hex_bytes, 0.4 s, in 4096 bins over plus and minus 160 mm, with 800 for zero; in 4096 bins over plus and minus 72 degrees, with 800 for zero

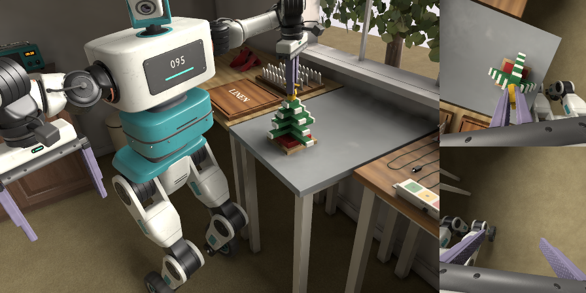R -337 401 431, 0 100 0, -70 0 -71, 128. L 188 446 967, 1 100 0, -57 0 -82, 12. Base. Camera 653, -6 55 83, 99 11 0

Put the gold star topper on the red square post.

8008008008008008000007F97FC82A7FF80281DFFF800800800
